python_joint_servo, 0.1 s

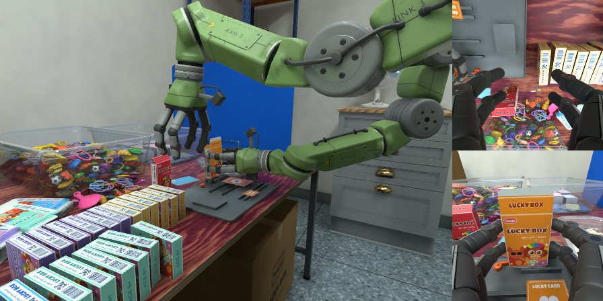R joints -37 -13 7 81 69 44 5, 545 -40 79, 99 -1 -10, -1 -100 0, 58, tips 18 -37 146, 18 37 147, -18 37 147, -18 -37 147. L joints -5 -22 72 63 48 -132 -37, 498 163 150, 14 0 -99, 0 100 0, 63, tips 19 40 147, 18 -39 147, -18 -39 147, -18 40 147. Torso joints 665. Base. Camera 98 622 269, 52 -83 -20, -85 -53 1
right.servo_j([-0.644, -0.220, 0.120, 1.416, 1.203, 0.774, 0.089])
right.gripper.move(0.058)
right.move_thumb(0.018, -0.037, 0.146)
right.move_index(0.018, 0.037, 0.147)
right.move_middle(-0.018, 0.037, 0.147)
right.move_ring(-0.018, -0.037, 0.147)
left.servo_j([-0.089, -0.390, 1.257, 1.101, 0.833, -2.307, -0.637])
left.gripper.move(0.063)
left.move_thumb(0.019, 0.040, 0.147)
left.move_index(0.018, -0.039, 0.147)
left.move_middle(-0.018, -0.039, 0.147)
left.move_ring(-0.018, 0.040, 0.147)
torso.move(0.665)
base.move(0.000, 0.000, 0.000)

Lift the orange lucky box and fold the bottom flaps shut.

right.servo_j([-0.643, -0.213, 0.116, 1.403, 1.205, 0.771, 0.089])
right.gripper.move(0.044)
right.move_thumb(0.018, -0.033, 0.146)
right.move_index(0.018, 0.030, 0.146)
right.move_middle(-0.018, 0.030, 0.146)
right.move_ring(-0.018, -0.031, 0.146)
left.move_index(0.018, -0.040, 0.147)
left.move_middle(-0.018, -0.040, 0.147)
